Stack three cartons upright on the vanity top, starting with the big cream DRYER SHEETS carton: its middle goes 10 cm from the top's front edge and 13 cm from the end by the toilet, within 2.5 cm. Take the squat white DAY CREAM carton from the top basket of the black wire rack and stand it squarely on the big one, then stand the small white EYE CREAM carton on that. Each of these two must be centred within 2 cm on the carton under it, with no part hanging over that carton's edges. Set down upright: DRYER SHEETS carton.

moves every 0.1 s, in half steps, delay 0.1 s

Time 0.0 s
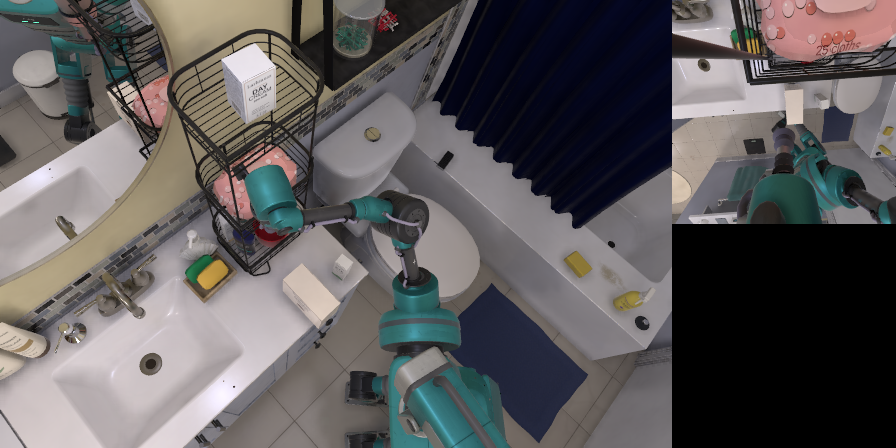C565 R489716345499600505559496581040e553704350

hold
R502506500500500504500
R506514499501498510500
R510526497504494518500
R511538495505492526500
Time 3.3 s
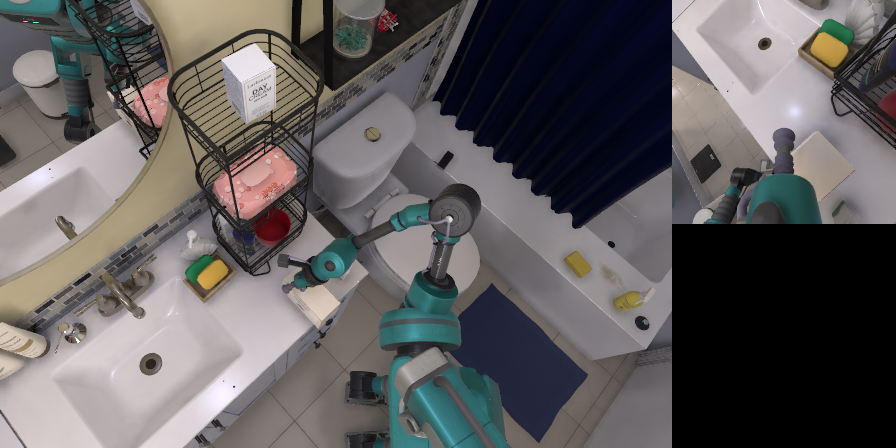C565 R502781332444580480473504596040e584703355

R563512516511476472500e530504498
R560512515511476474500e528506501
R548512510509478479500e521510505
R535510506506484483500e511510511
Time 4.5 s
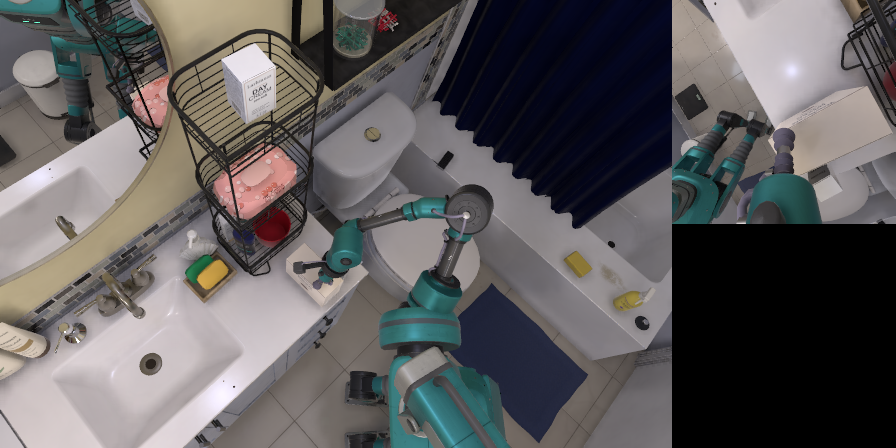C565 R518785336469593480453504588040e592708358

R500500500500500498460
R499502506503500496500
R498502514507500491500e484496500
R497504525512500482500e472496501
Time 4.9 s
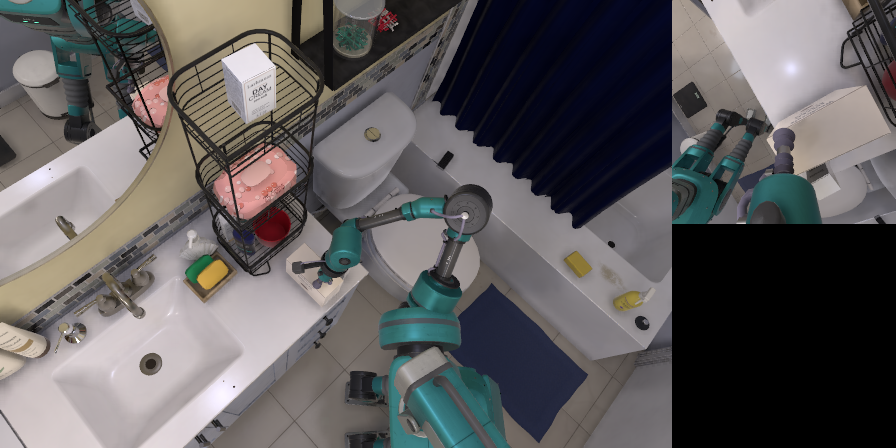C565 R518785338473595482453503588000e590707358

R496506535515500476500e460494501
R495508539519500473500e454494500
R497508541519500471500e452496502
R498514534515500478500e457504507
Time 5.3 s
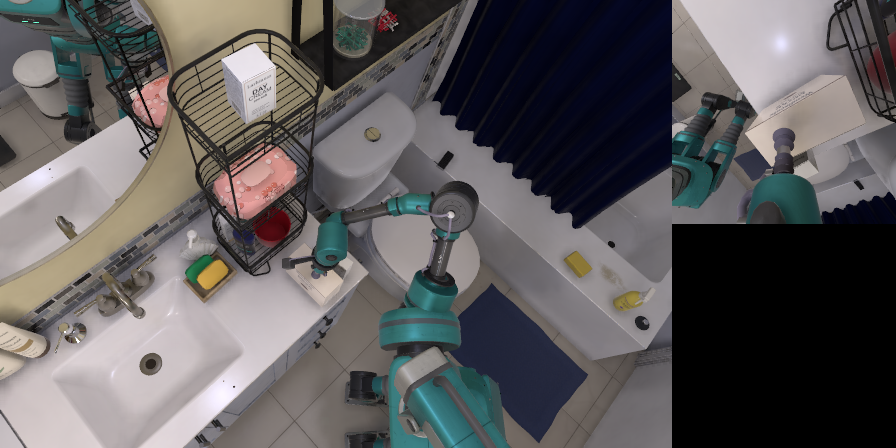C565 R517787346492600494453501588000e581706359

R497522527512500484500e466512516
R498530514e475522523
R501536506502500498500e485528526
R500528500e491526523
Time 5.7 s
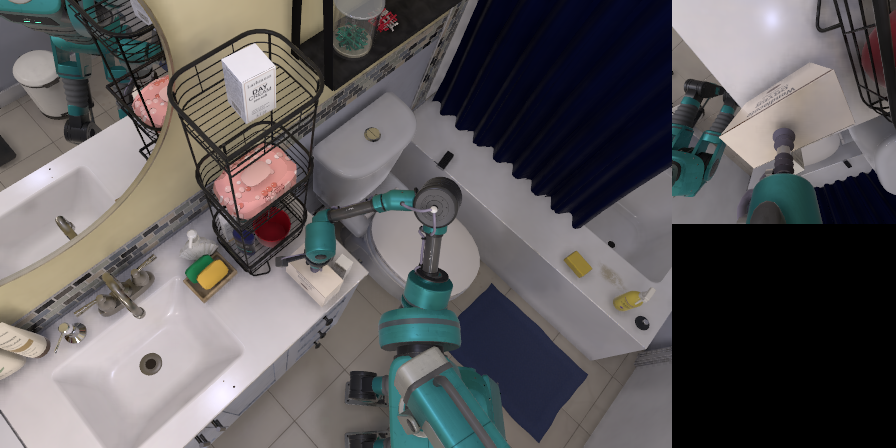C565 R517793350500600500453500588000e575711364

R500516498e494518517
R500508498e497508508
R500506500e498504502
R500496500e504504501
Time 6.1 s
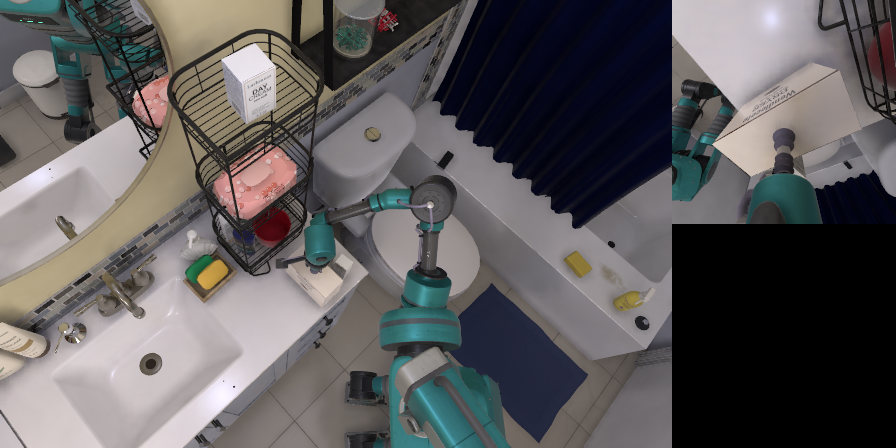C565 R517795350500600500453500588000e575713366

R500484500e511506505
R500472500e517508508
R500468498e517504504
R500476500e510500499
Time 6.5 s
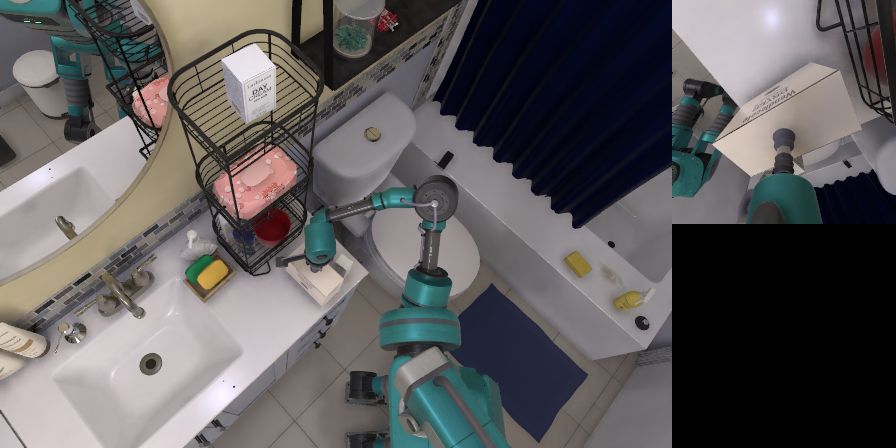C565 R517790350500600500453500588000e578714367

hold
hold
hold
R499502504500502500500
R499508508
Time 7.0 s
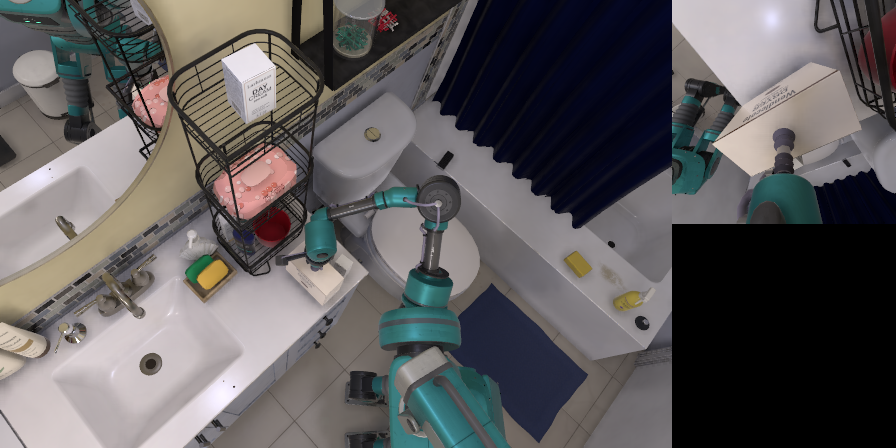C565 R517789350500600500453500588000e578714367

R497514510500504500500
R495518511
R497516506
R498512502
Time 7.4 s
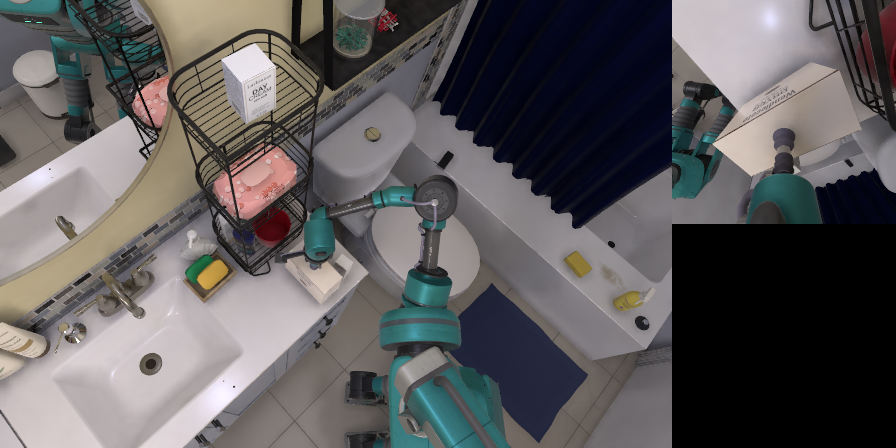C565 R516793352500600500455500589000e576716368

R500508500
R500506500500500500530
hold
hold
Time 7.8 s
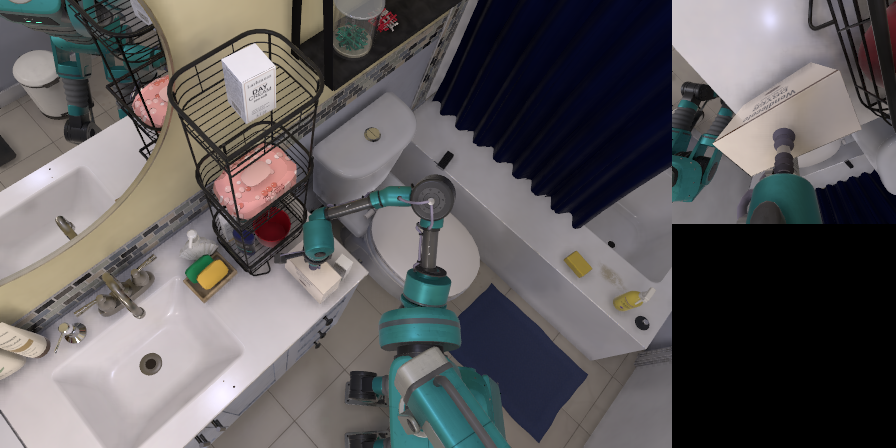C565 R516795352500600500455500589000e576716369

hold
hold
hold
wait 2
R502496500
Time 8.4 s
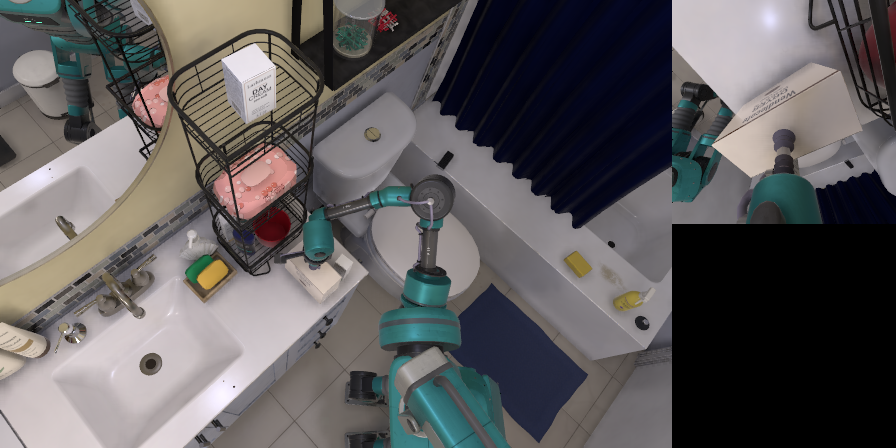C565 R516795352500600500455500589040e576716369

R502484500500500502500e507498509
R500468500e510490517
R498452500500500502500e510480517
R500444500e512474515
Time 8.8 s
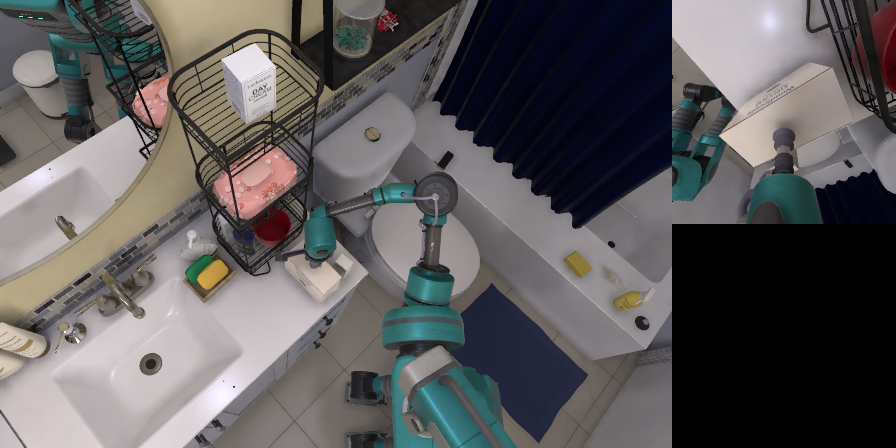C565 R516788352498600500455499589040e578714371

R502446500e510472513
R500456500500500500500e505472511
R500462500500500502500e503472510
R500462500e503472512
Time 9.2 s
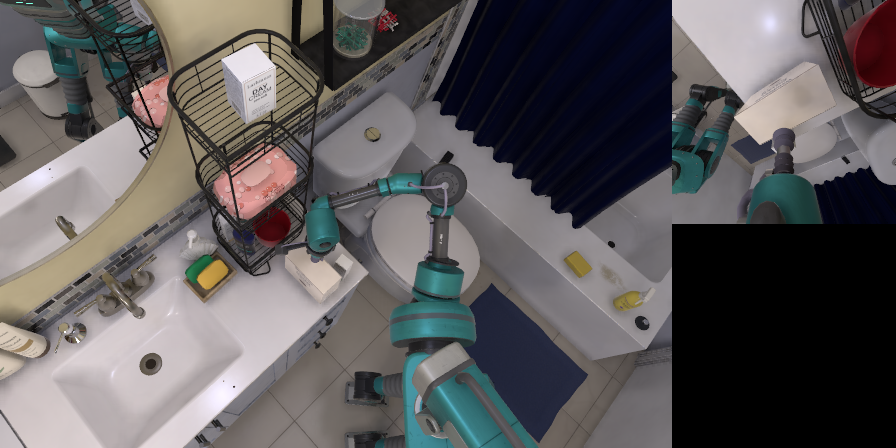C565 R516777352497600500455499589040e580708374

R500460500e501472512
R500462500e499474510
R500470500500500498500e495476509
R500486500500500496500e489480507
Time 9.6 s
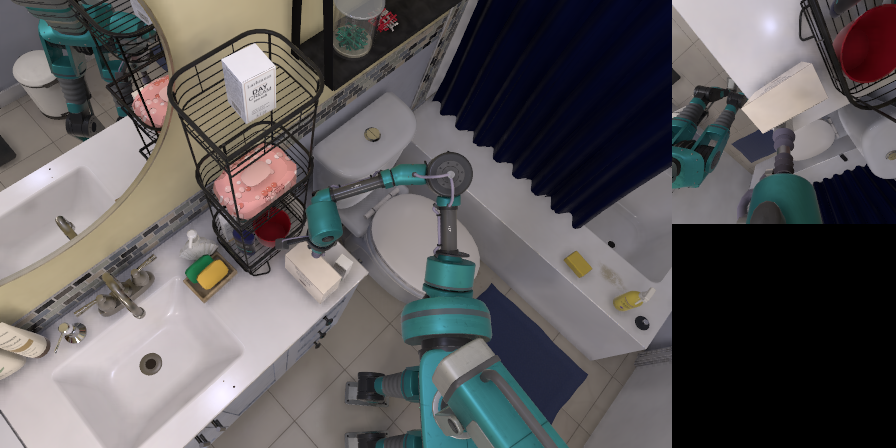C565 R516768352498600500455499589040e580702376

R498502500500500496500e489494505
Re492506503
hold
hold
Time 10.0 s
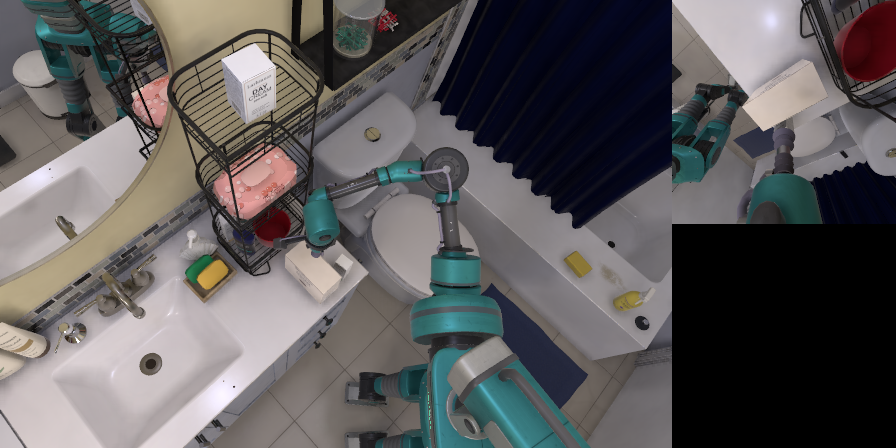C565 R516769352500600500455500589040e578701377

hold
R498484500500506504500
R496466500499512506500
R492442499498518512500
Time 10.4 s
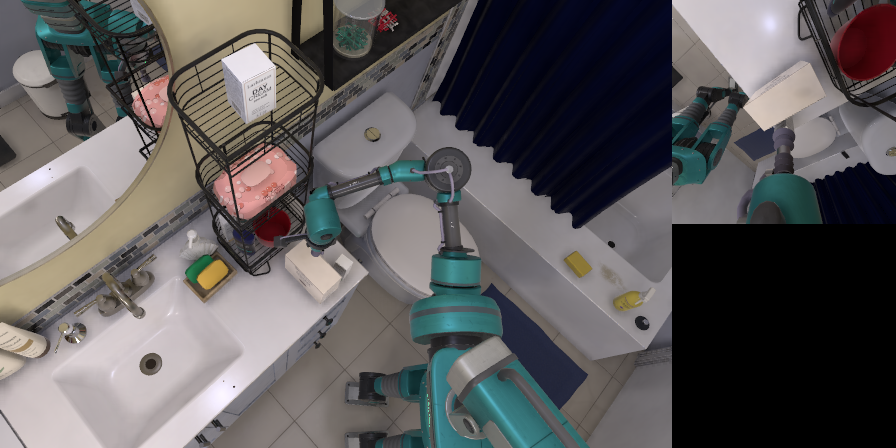C565 R515765352497600499459500591040e580700376

R488426499498524516500
R488418499496528519500
R488416499496530519500
R488416499496532519500
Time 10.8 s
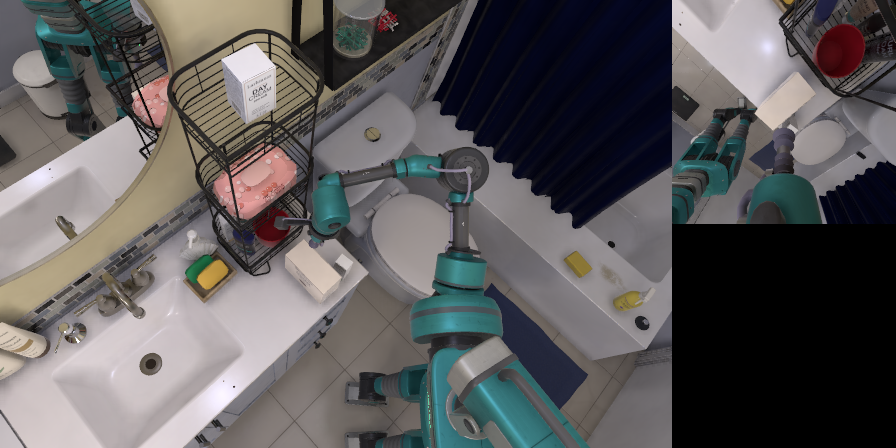C565 R513748352484599499479497598040e587695374

R488418498497530521500
R488420498495530521500
R488422499495532521500
R488424499496530519500
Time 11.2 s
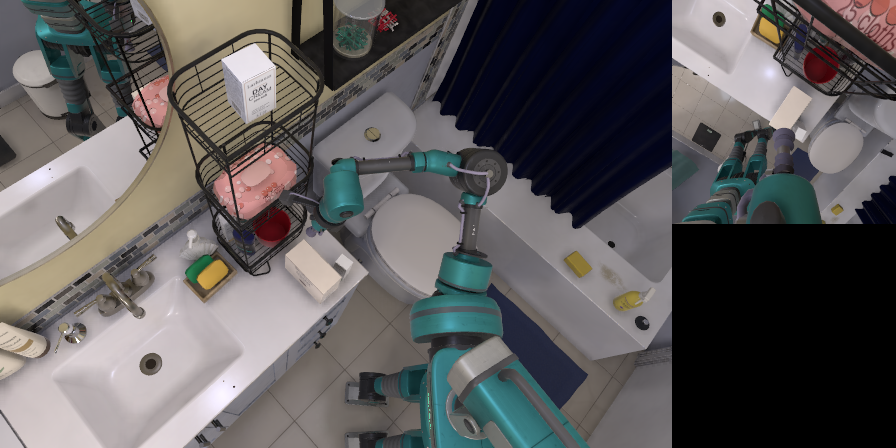C565 R510730352468595502504500600040e592690370

R488424499496530519500
R490426499497530521500
R490426499497532521500
R488428499497532521500e507478479
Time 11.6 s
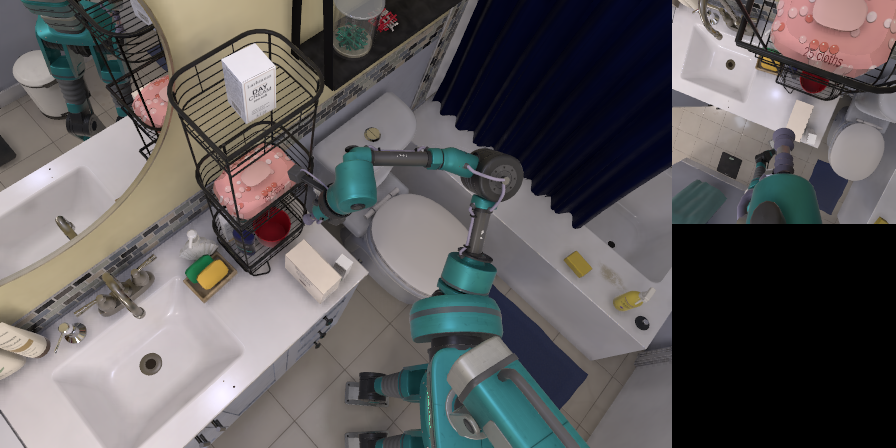C565 R508714352456589508527505596040e595683365

R488428498497530521500e499490490
R488428499497530521500e493496495
R490428501496530519500e489494495
R490430501496530519500e487490494
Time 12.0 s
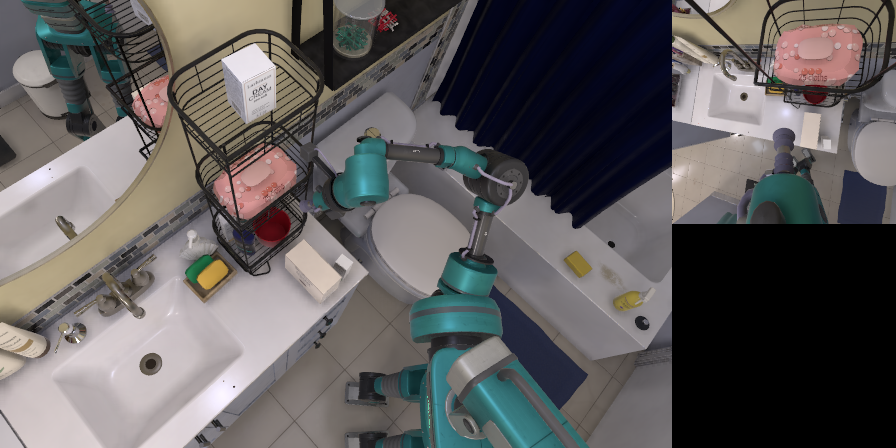C565 R505698352446582517547513587040e594681363

R488428501495532521500e487488490
R488430501495530521500e482488488
R488432501495530521500e480488488
R488430503495530521500e478486487
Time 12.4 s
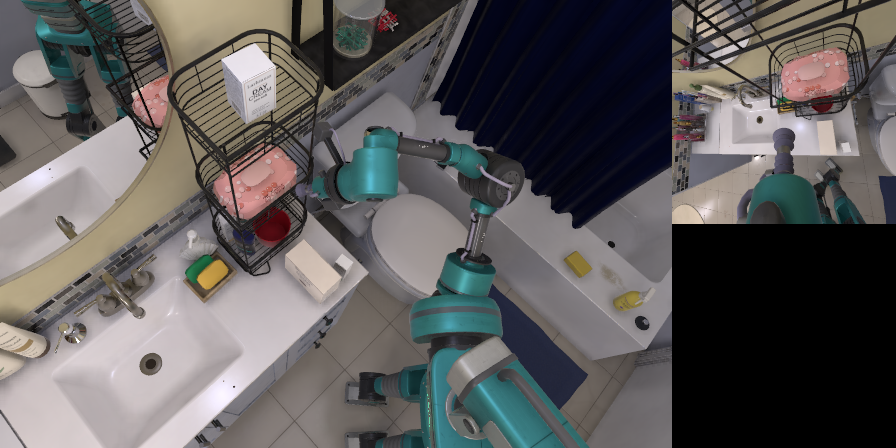C565 R502682352439574528563525573040e590678360

R488432503495530521500e476486483
R489432505495530521500e475486481
R489432507495530523500e471486481
R487434510495530523500e471486481
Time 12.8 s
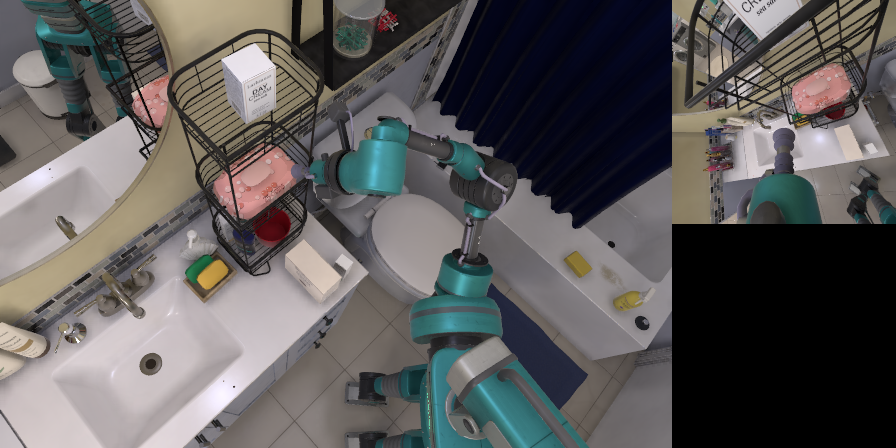C565 R500667353435565539573539556040e584675356

R487438510493528523500e469486480
R487440512493528523500e471486477
R488442516493528523500e473488475
R488448520491526523500e475490479
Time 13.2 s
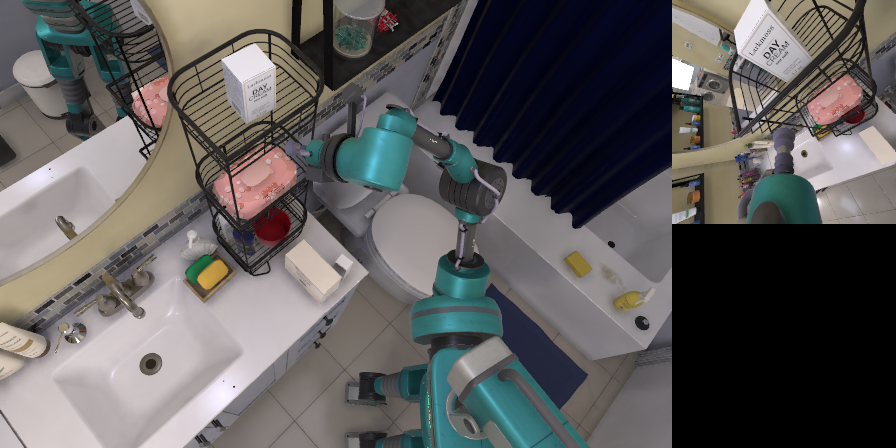C565 R497653356434556550575555537040e578672351

R487456524489524526500
R488464530489524528500
R488478534487522528500e486506504
R491490539487518528500e492514519
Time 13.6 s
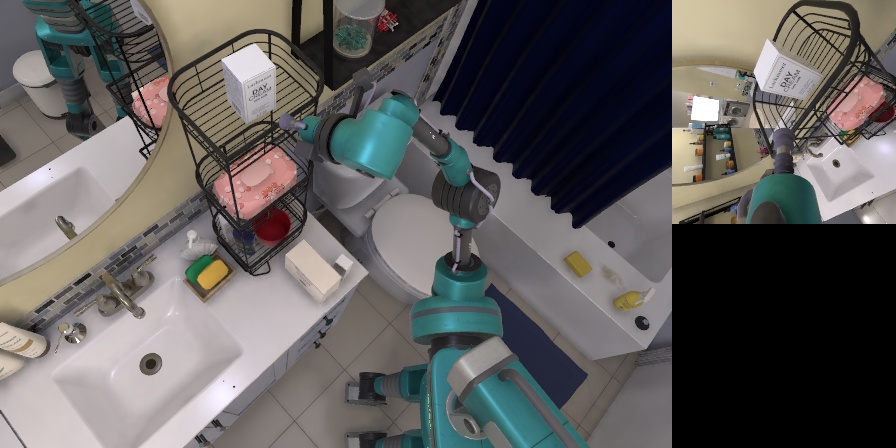C565 R494645362433548557567572518040e574672349

R490502546486518530500
R492504545486516530500
R491506541487516528500
R490504535489514526500
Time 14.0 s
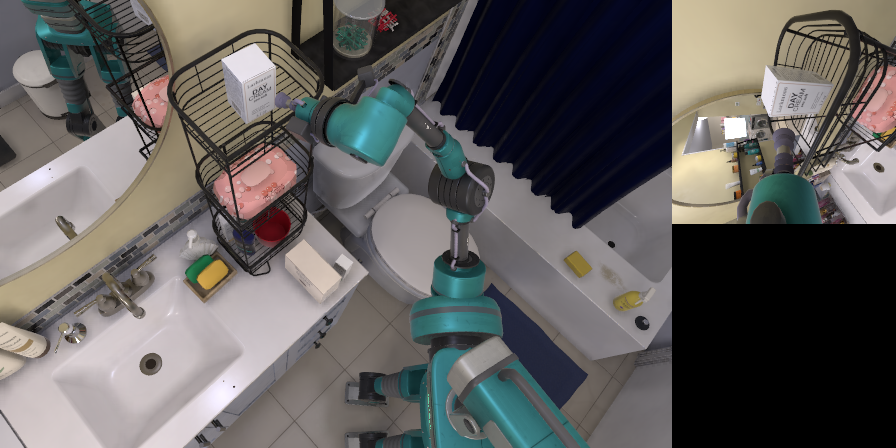C565 R492646372431539561551586501040e575675354

R492504529491512521500
R494504519492508515500
R495502511495504509500
R497502504499502504500
